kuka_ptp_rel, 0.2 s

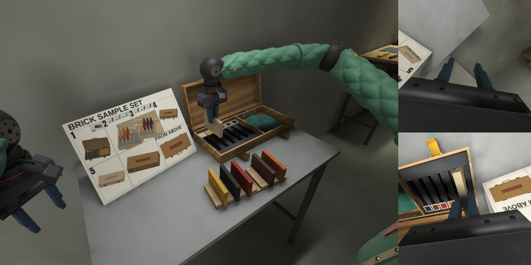R joints 109 32 -97 101 -73 90 -105, 755 -52 160, -1 0 -100, 14 99 0, 14. L joints 89 75 -64 108 97 -114 62, 651 532 213, 0 0 -100, -46 89 0, 48. Torso joints 459. Camera 242 434 577, 65 -52 -56, -65 -76 -5

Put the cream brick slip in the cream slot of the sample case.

R: PTP_REL {A1 -2.06, A2 0.12, A3 -0.76, A4 0.30, A5 -2.08, A6 -1.57, A7 0.02}
R: GRIP(0.0)
L: PTP_REL {A1 0.01, A2 0.03, A3 0.01, A4 0.05, A5 0.02, A6 0.00, A7 0.03}
